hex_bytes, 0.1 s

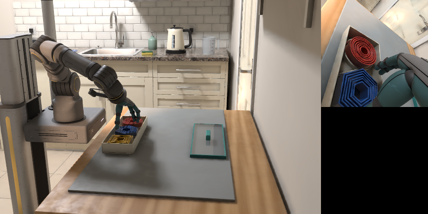R -128 422 1221, 0 100 0, 60 0 80, 81, tips 13 -10 103, 17 89 104, 3 89 105. Base. Camera 487, 0 28 96, 100 1 0

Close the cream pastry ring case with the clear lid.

800800800800800800000800800800800800800800800800800800800
